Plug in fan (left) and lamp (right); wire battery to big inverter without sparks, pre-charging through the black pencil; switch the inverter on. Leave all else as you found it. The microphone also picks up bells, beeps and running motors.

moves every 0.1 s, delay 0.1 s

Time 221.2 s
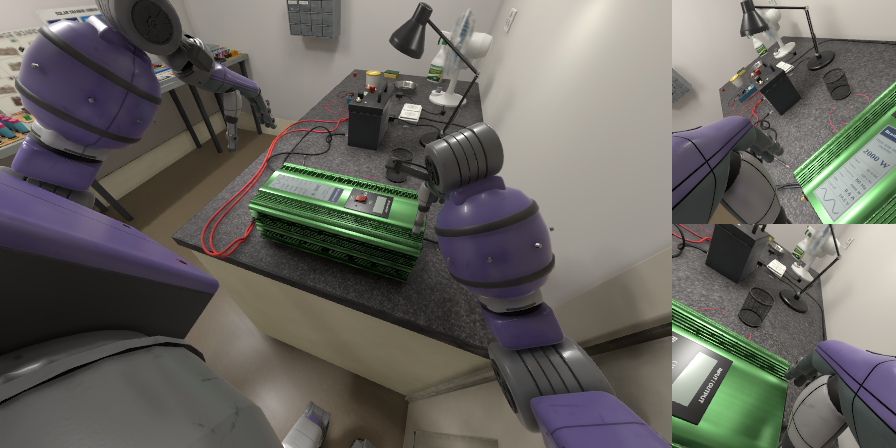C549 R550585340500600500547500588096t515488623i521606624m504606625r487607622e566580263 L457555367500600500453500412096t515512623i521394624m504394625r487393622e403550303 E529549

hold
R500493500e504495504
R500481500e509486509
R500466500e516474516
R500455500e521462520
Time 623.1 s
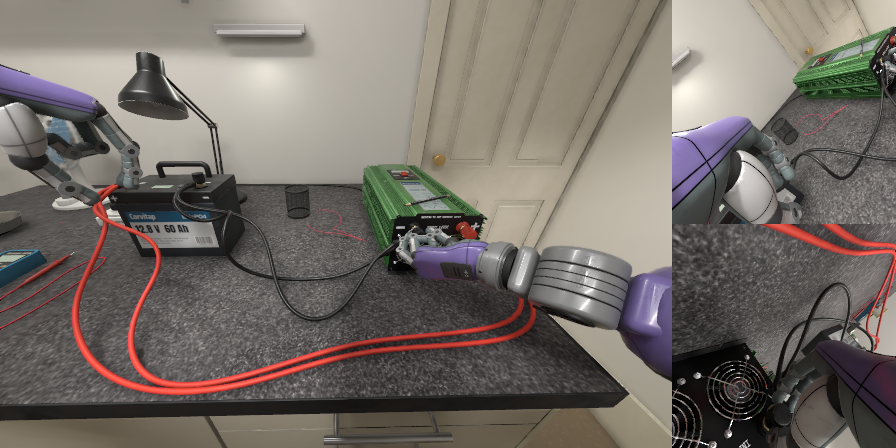C529 R542554346495499600415552496024t514527624i525566625m506566625r490542556e623541254 L434518314500598520460518410024t515472624i524434625m506433626r490460566e381520241 E500529

R499500500501501444500r500499506
R500499500501501442500r500499505
R500499500502501444500r500499504e469484543
R500499501502501444500t501503500i500496500m500496500r500500503
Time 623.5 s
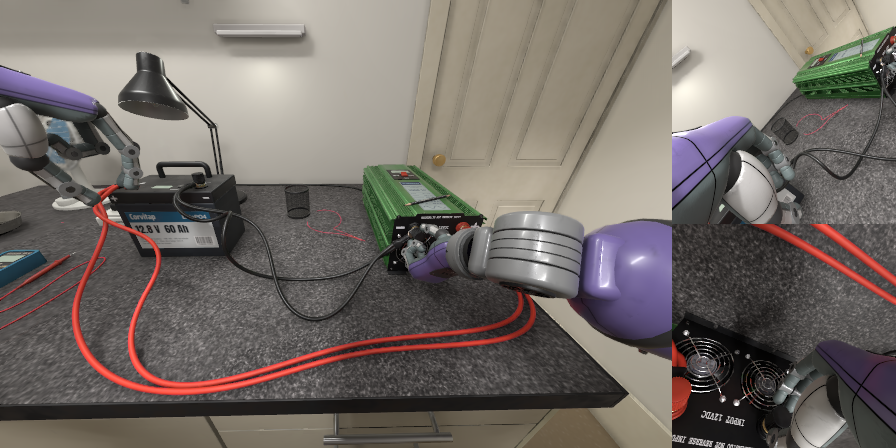C529 R542555346494500600479598499025t514527624i524566625m506566625r490540563e614537270 L434518314500598520460518410024t515472624i524434625m506433626r490460566e381520241 E500529

R499499501502501444500
R499499501502501453500t501503500i500496500m500496500
R499499501502501468500t500501500i500500499m499500500
R499500500501501483500t501512496i499495498m499495497r500500498
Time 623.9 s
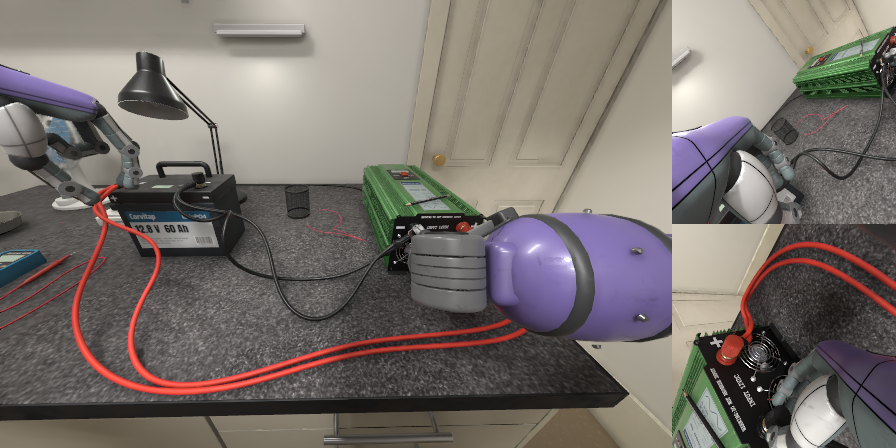C529 R542554346494500600554584503019t515529624i524563625m506563625r490540566e600530284 L434518314500598520460518410024t515472624i524434625m506433626r490460566e381520241 E500529

R500500500501501493500t502525491i498489496m499489495r500500497
Rt503531487i498485495m500485493r500500497
Rr500500497
Rt503530487i498485494m500485493r500500497
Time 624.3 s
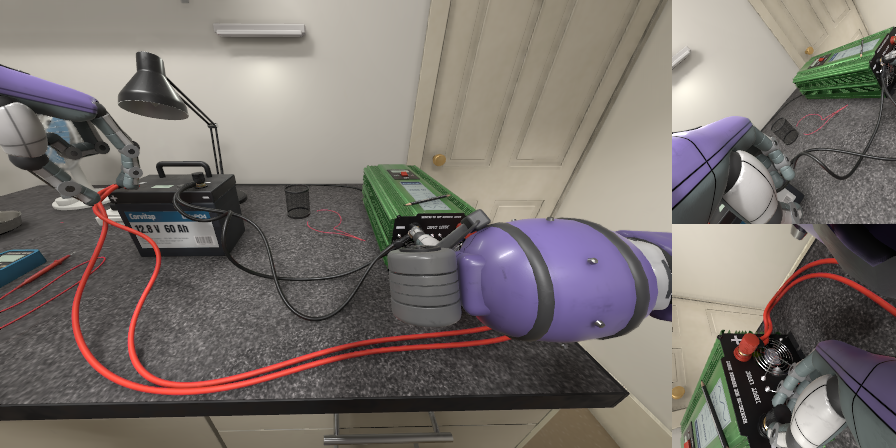C529 R542554346495500600567574504015t516532623i523561624m506561624r490540563e596529287 L434518314500598520460518410024t515472624i524434625m506433626r490460566e381520241 E500529

R501500500500500503500r500500497
R501500500500500510500i497485495r500500497
R501500500499500522500r500501497
R501500500499500539500e525508479
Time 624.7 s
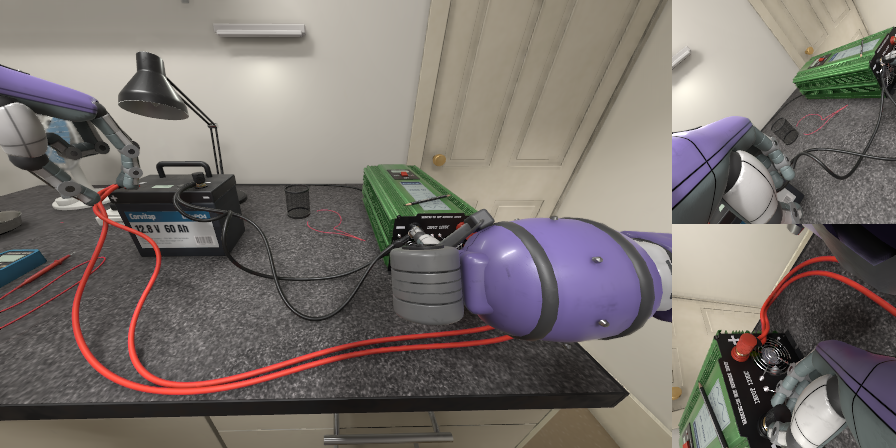C529 R542554346495500600559581503014t515532623i524560625m506561624r490541559e599531285 L434518314500598520460518410024t515472624i524434625m506433626r490460566e381520241 E500529

R500501500499500552500
R500501500499499557500t503529488i497487495m499486494r500501498
R500501500498499557500t503527489
R500500500498499557500i498488495m499487494r500501499
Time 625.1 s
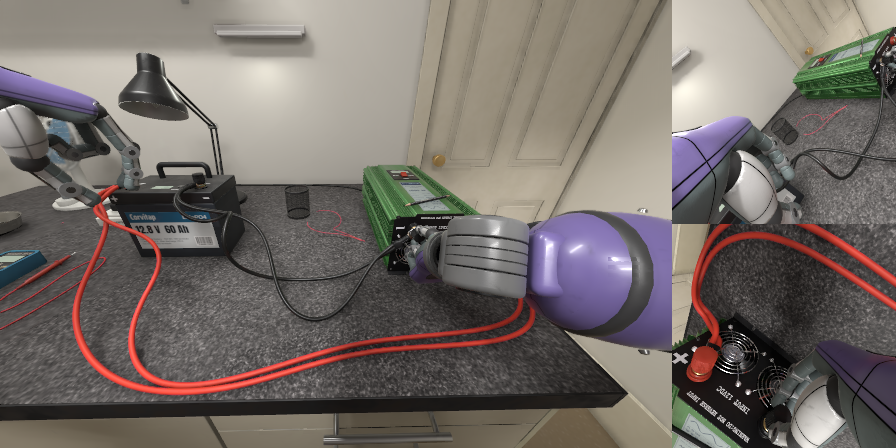C529 R542555346495499600500600501014t515531623i524560625m506561624r490542557e609535275 L434518314500598520460518410024t515472624i524434625m506433626r490460566e381520241 E500529

R500500500499499557500t504526490e526513456
R500500500499500557500i498489496m499488495r500501500
R500500500499500556500
R500499500499499549500
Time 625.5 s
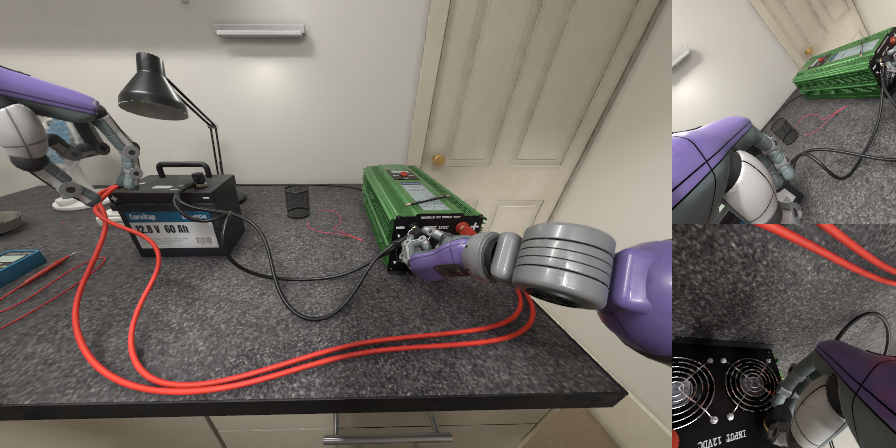C529 R542555346496500600427568497014t515531623i524560625m506561625r490543556e621541258 L434518314500598520460518410024t515472624i524434625m506433626r490460566e381520241 E500529

R499499500500499542500
R499499500500499534500t501513496i499494498m501494497e499528486
R499499500500499523500t499500500i500499500m500501500
Rt499499500i500501500
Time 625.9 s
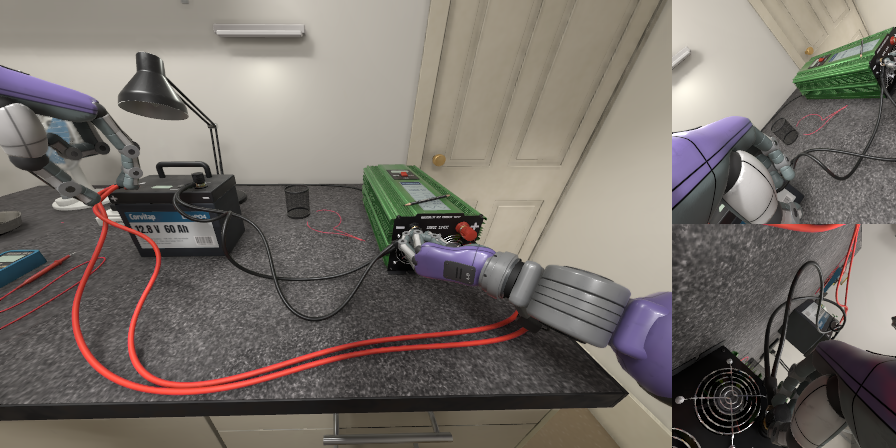C529 R542555346495500600401512495015t515531624i523561625m505561625r490543556e623551249 L434518314500598520460518410024t515472624i524434625m506433626r490460566e381520241 E500529

R499499500501500494500t500499500i500502500m499502500
R500499501501500480500t500499500i500502500m500502500
R501500501501501471500i500502500e503468512
R501501500501501465500t499499499e500476513
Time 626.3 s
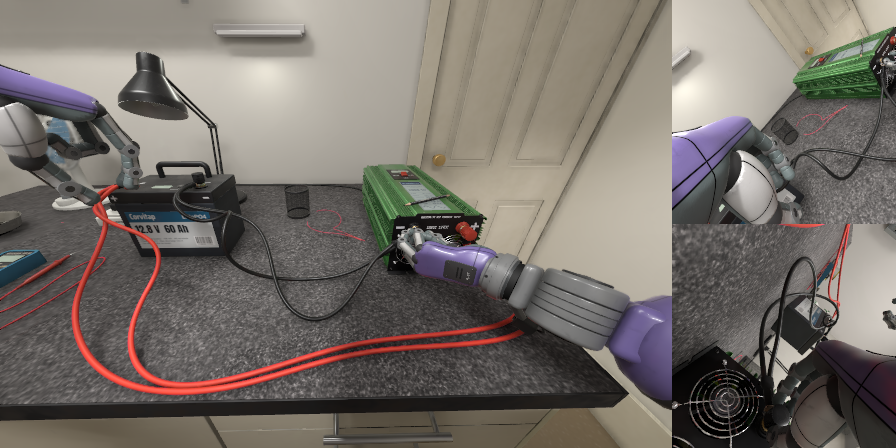C529 R542554346495499600401516495020t515528624i524563625m505563625r490543556e623549250 L434518314500598520460518410024t515472624i524434625m506433626r490460566e381520241 E500529

R500502499500500460500m500501500
R500501499500500452500
R499500500501500446500t500500501m500501500r500498504
R499500500501500444500i500501500m501501500r500499505
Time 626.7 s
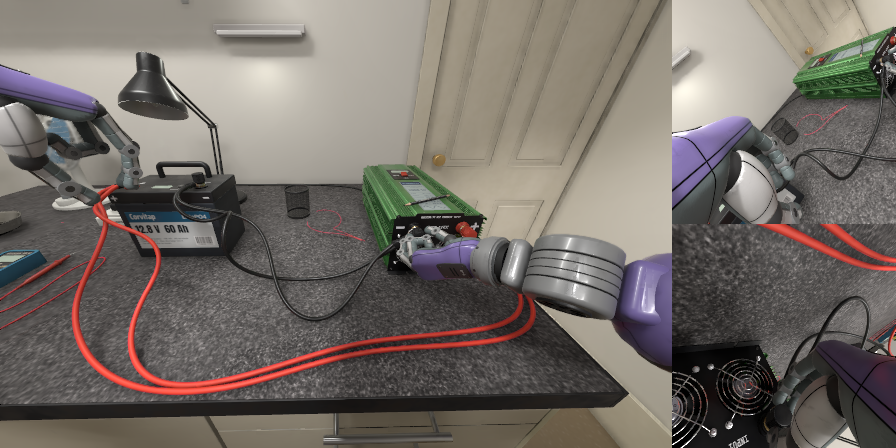C529 R542555346495499600427569497022t514527623i524564625m505565625r490543556e621540258 L434518314500598520460518410024t515472624i524434625m506433626r490460566e381520241 E500529

R500500500501501444500t501500501m501501500r500499505
R500499500502501443500i500501500r500499505
R500498501502501444500t500501500i500496500m500496500r500498505
R499499501502501446500r500499504
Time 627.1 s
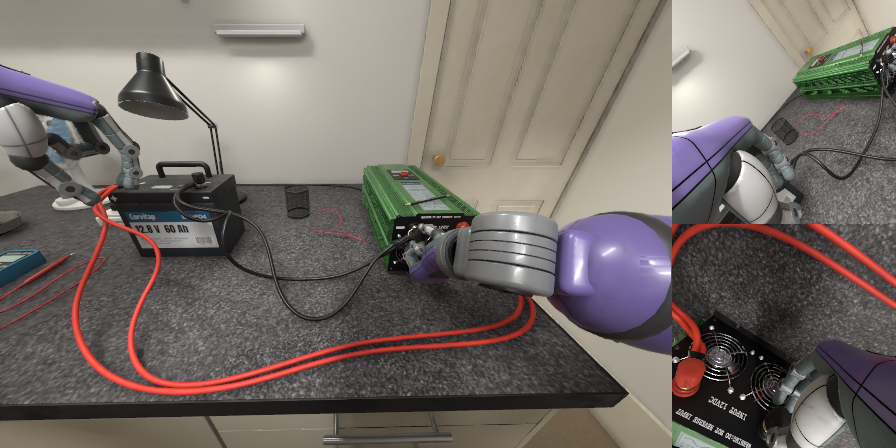C529 R542555346494500600502600500024t515527624i524565625m506566625r490541562e610534275 L434518314499598520460518410024t515472624i524434625m506433626r490460566e381520241 E500529

R499499501502501453500i500496500m500496500
R499499501502501468500t501509498m500498499
R499499500501501488500t502522493i499492497m500492496r500500497
R500500500500501505500t504532487i498486494m500487493
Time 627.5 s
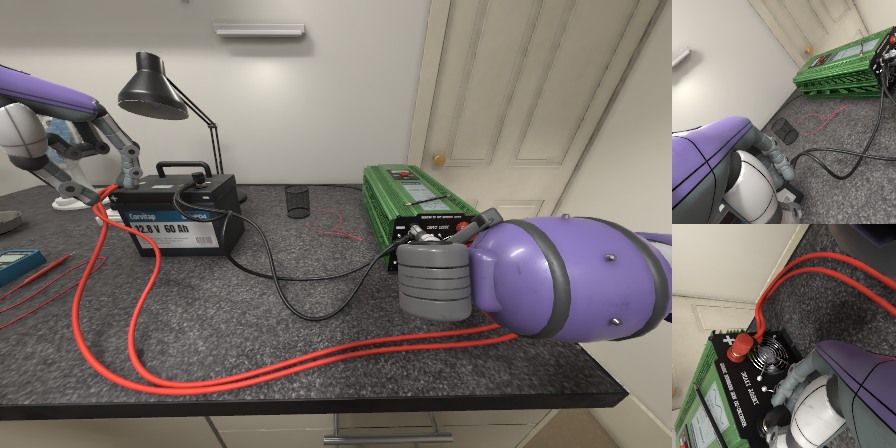C529 R542554346494500600564576504017t515530624i524562625m506562625r490540566e597530286 L434518314500598520460518410024t515472624i524434625m506433626r490460566e381520241 E500529

R501501500499500523500t503531487i497484494m499485493r500500497
R501501500499500541500t503531486m499484493r500500497e526509478
R500501500499500553500
R500501500498500556500m500485493r500500497
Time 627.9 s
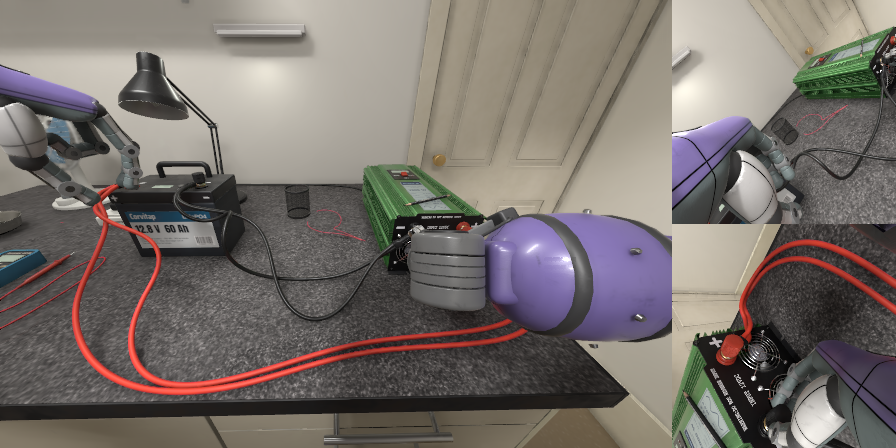C529 R542554346495500600538593502014t515532624i524561625m505561624r490540562e603532282 L434518314500598520460518410024t515472624i524434625m506433626r490460566e381520241 E500529

R500501500498499558500t504530487r500501497
R500501500499499557500t504528488i498486494m500486493
R499501500499500557500t504527489i498487495m500487494r500501497e527511456
R499500500499500557500t503525491i498489496m500488495
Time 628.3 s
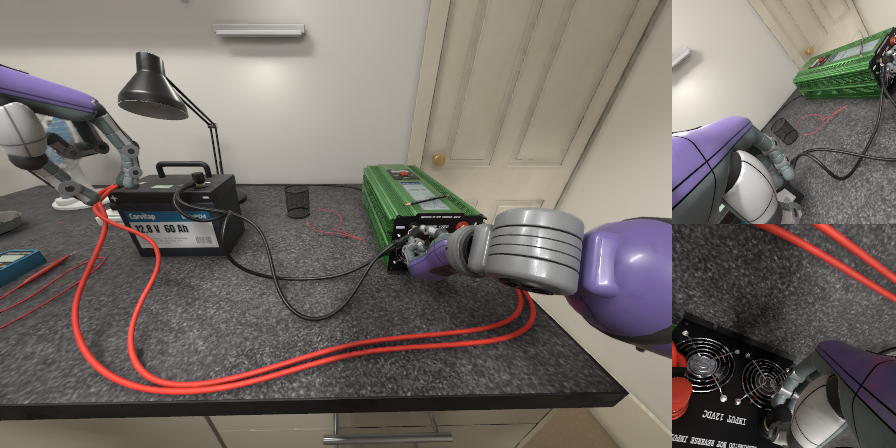C529 R542554346495500600458591498014t515532624i524560625m506561625r490541558e616539266 L434518314500598520460518410024t515472624i524434625m506433626r490460566e381520241 E500529

R500500500499499555500t503524491r500501498
R500500500499499547500t503523491i498490496m499489495
R500499500499499541500t503521493i498491497r500501499
R499499500500499532500t501510497i499495498m500495498
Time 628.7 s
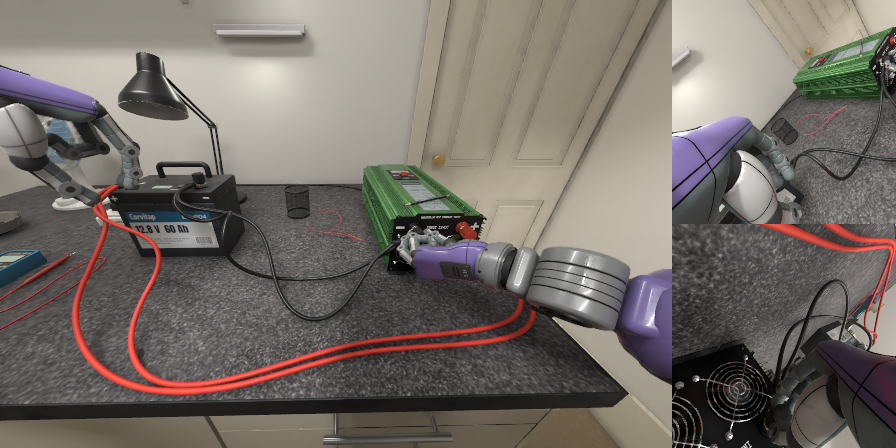C529 R542555346495500600404529496014t515532624i524561625m506562625r490542556e623548250 L434518314500598520460518410024t515472624i524434625m506433626r490460566e381520241 E500529

R499500500500499522500t499500500i500499500m501500500r500499501
R499500500500500507500t499499500i500501500m500501500r500499501
R499499500500500493500t500499500i500502500m500502500
R500499500501501479500t500499500i500502500m500502500
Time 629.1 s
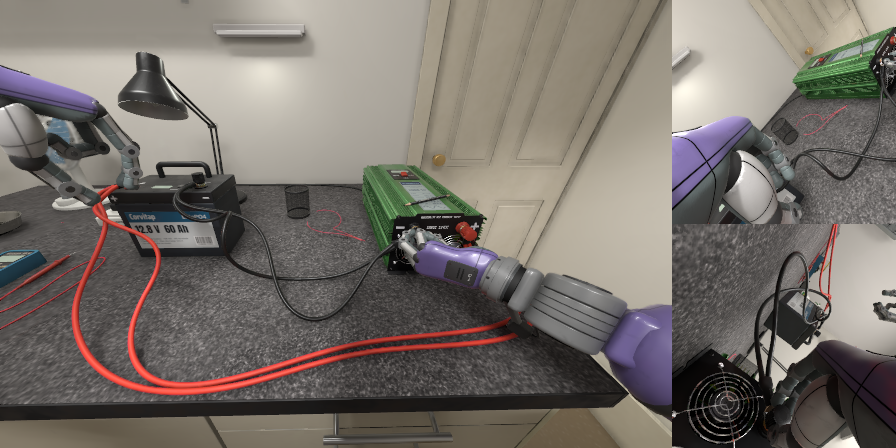C529 R542555346495500600400506495018t514529624i525562625m507563625r490542556e623552249 L434518314500598520460518410024t515472624i524434625m506433626r490460566e381520241 E500529

R501500500501501469500t500499500i500503500m500503500
R501501500501500463500t500499499e499474515
R500501500500500458500
R499501500500500450500t500499500
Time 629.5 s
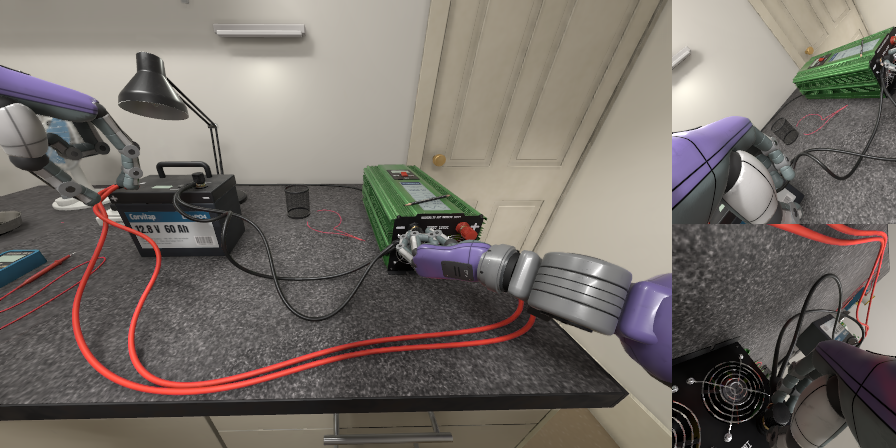C529 R542554346495499600409542496022t515528624i525565625m507565625r490542556e623543253 L434518314500598520460518410024t515472624i524434625m506433626r490460566e381520241 E500529

R499500500501500445500i499500500r500499504
R500500500501500442500i499501500r500499505
R500500500502501443500r500499506
R500499500502501444500t500499500r500499506
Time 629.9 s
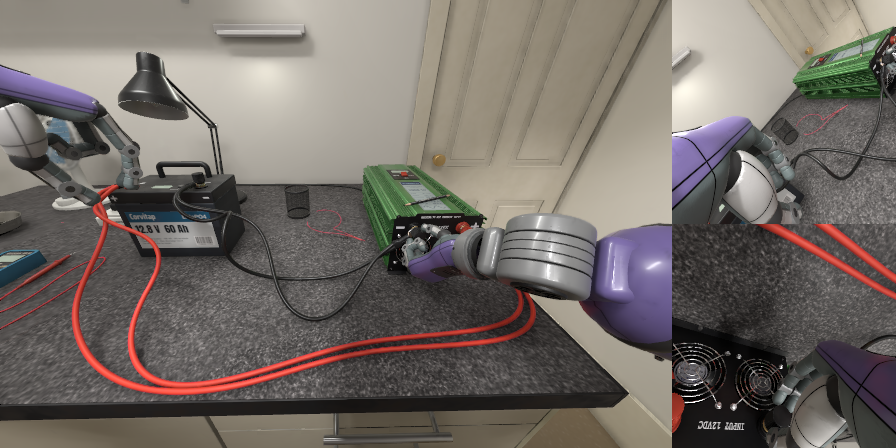C529 R542555346494500600465594498024t515527624i524565625m507566625r490541560e616537267 L434518314500598520460518410024t515472624i524434625m506433626r490460566e381520241 E500529

R500499500502501445500t500504500i500496500m500496500
R500499501502501446500i500496500e463484535
R499499501502501456500i500496500m500496500
R499500501501501471500t500502500i499500500m500499500
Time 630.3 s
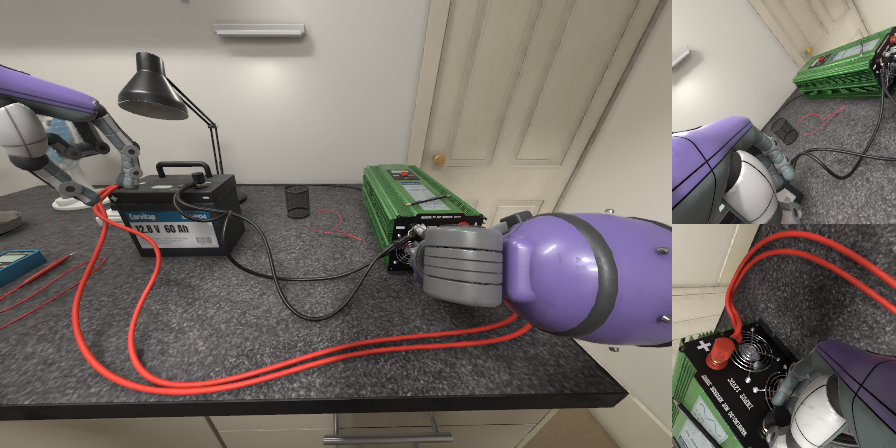C529 R542555346494500600544590503020t515529624i524563625m507563625r490540566e602532283 L434518314499598520460518410024t515472624i524434625m506433626r490460566e381520241 E500529

R500500501501501487500t501515496i499494498m499493497r500501498
Rt503528489i498488495m499488494r500500497
Rt504532486i498485494m499485493r500500497
R500500500500500500500r500500497
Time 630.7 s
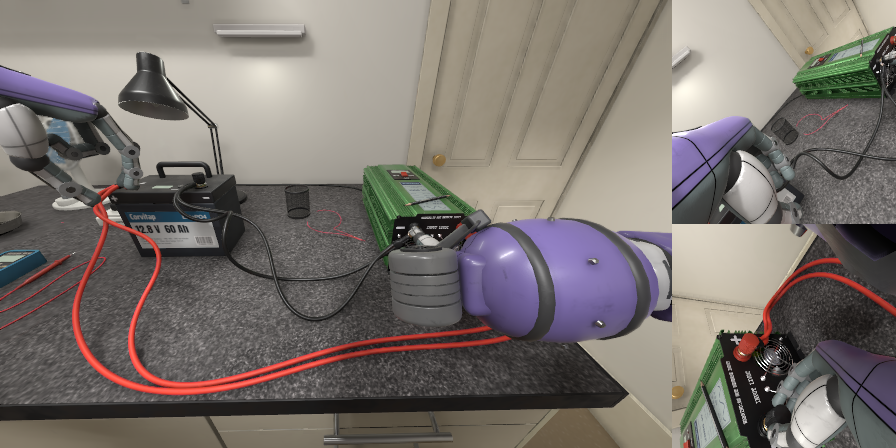C529 R542555346495500600567574504015t515531624i523561625m506561624r490540564e596530287 L434518314500598520460518410024t515472624i524434625m506433626r490460566e381520241 E500529

Rt503531486i498484494m499484493r500500497
Rr500500497
R501501500500500505500t503527489i498486496m500486494r500501497
R501501500500500513500t502521493i498490497m501490496r500501497
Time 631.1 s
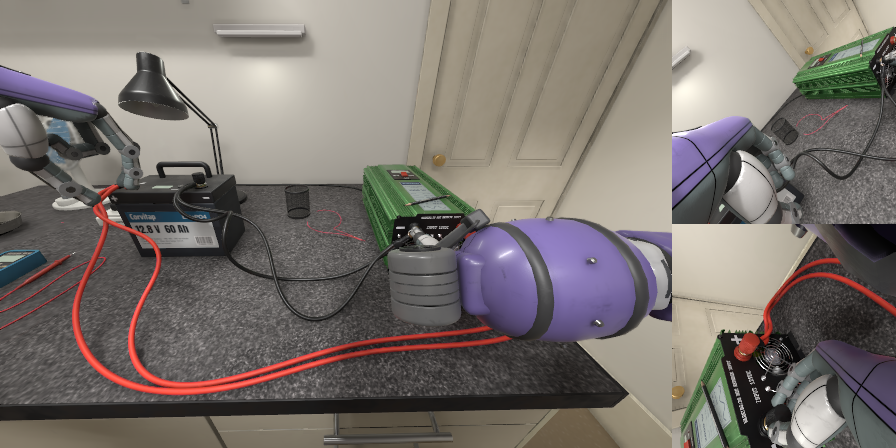C529 R542554346495500600566575504014t515532624i524561624m504561624r490540560e596530287 L434518314500598520460518410024t515472624i524434625m506433626r490460566e381520241 E500529

R501501500499500528500t502522492
R501501500498500544500r500501498
R500501500498500553500
R500501500498500557500
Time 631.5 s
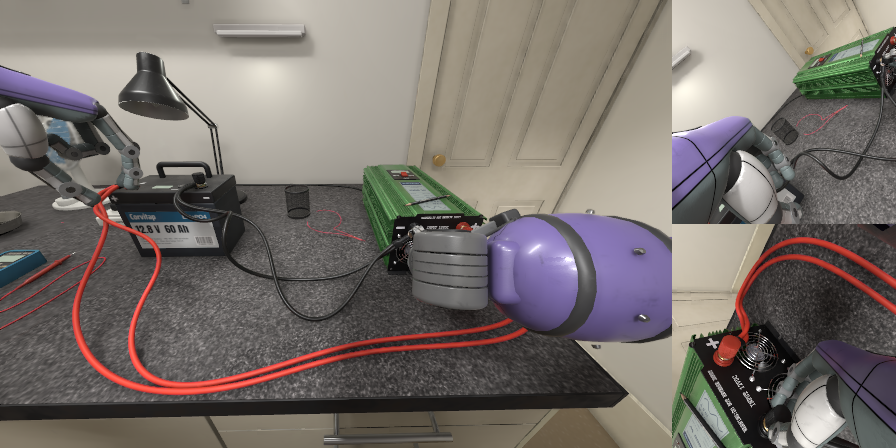C529 R542555346495500600535594502015t514531624i524561625m506561625r490541557e603533282 L434518314500598520460518410024t515472624i524434625m506433626r490460566e381520241 E500529

R500501500499499557500e535513456
R500500500499499556500
R500500500498499558500
R500500500498499558500t503521492r500501499
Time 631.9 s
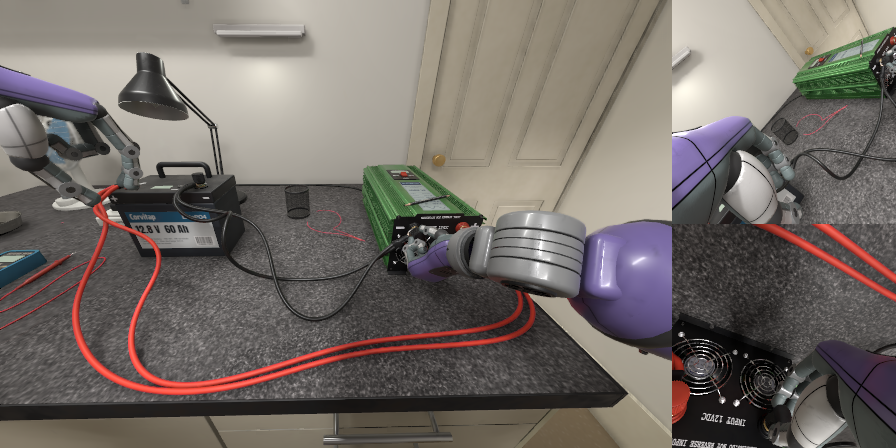C529 R542555346495500600455589498015t514531624i524561625m506561625r490542556e617539265 L434518314500598520460518410024t515472624i524434625m506433626r490460566e381520241 E500529

R500500500499500554500
R500500500499500546500
R499499500500499542500t503519494i498491497m500491496
R499499500500499531500t501507498i499497499m500497499e498528488
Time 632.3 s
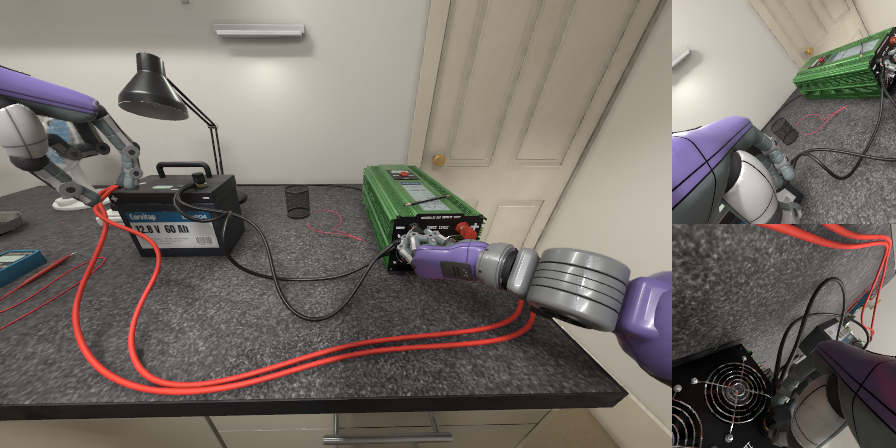C529 R542555346495500600403525495015t514532624i524561625m506561625r490543555e623550250 L434518314500598520460518410024t515472624i524434625m506433626r490460566e381520241 E500529

R500500500500499519500t499500500i500501500m500501500
R499500500500500503500t499499500i500501500m500501500
R499499500501501488500t500499500i500502500m500502500
R500499501501501475500t500499500i500502500m500503500e503471511
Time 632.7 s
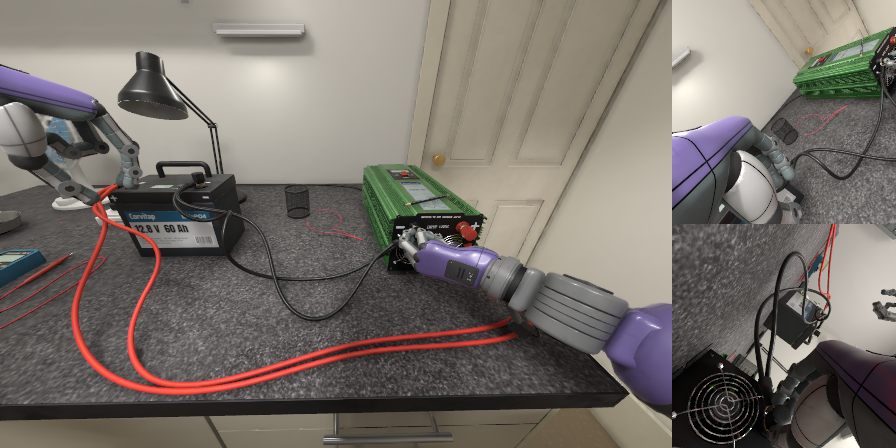C529 R542554346494500600400504494018t514529624i524562625m506562625r490543555e622554248 L434518314500598520460518410024t515472624i524434625m506433626r490460566e381520241 E500529

R501500500501500467500t500499500i500502500
R500501499500500463500e498480515
R500501500500500455500
R499502500501500448500
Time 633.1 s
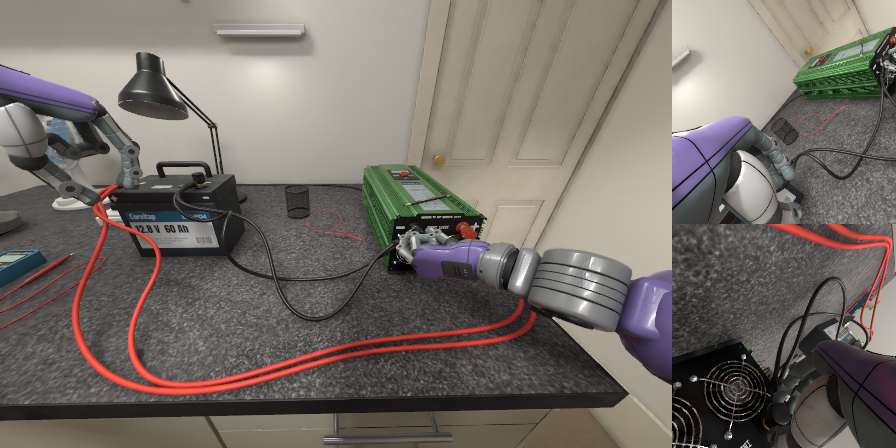C529 R542554346495499600412546496022t514528624i524565625m506565625r490543555e623543253 L434518314500598520460518410024t515472624i524434625m506433626r490460566e381520241 E500529

R499500500501500444500r500498505
R500500500501500443500t501499500i500501500m500501500r500497506
R500499500502500444500r500499505
R500499500502501444500t501503500i500499500m500498500r500499507e466484542
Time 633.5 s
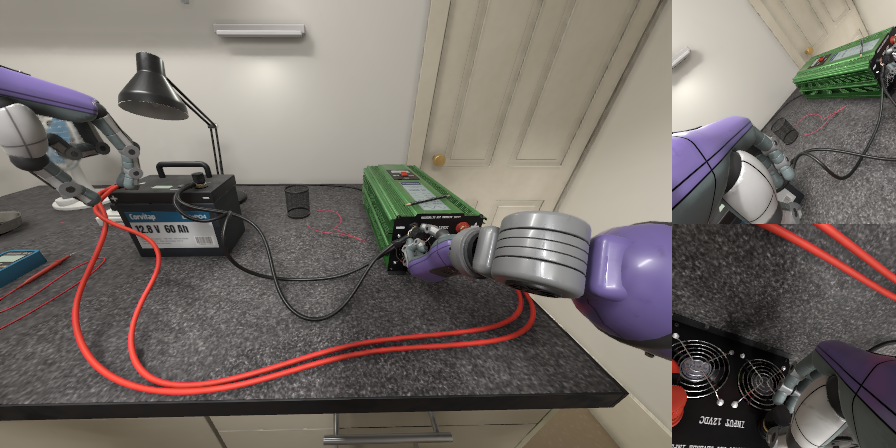C529 R542555346494500600471596498023t514527624i524565625m506566625r490541559e615538268 L434518314500598520460518410024t515472624i524434625m506433626r490460566e381520241 E500529

R500499501502501444500t500505500i500496500m500495500
R500499501502501447500t500505500
R499500500502501461500t500501500i500498500m500499500
R499500500502501478500t500512497i499497499m500496498r500500499
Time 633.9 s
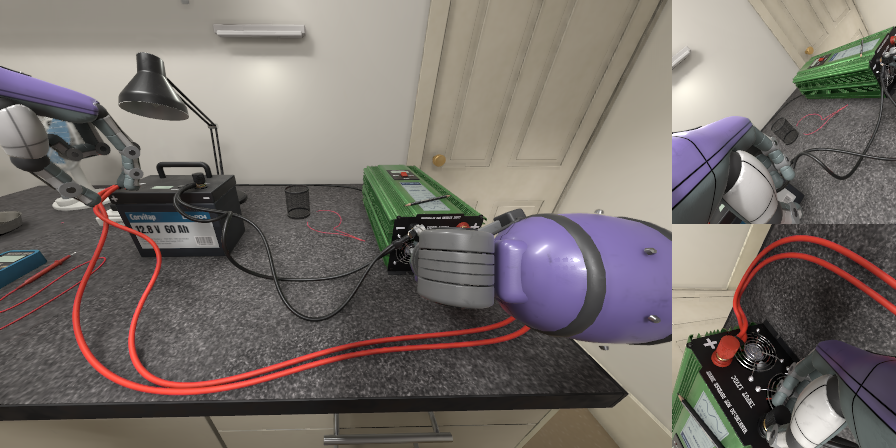C529 R542555346494500600549587503018t516529625i524563625m506563625r490540566e601532284 L434518314500598520460518410024t515472624i524434625m506433626r490460566e381520241 E500529

R500500501501501497500t501524491i498490496m500490495r500500497
R500500501500501513500t503533485i498485494m499485493
R500501500499500532500r500500497e520506484
R501501500498500548500t503532485i498485494m499484492r500500497
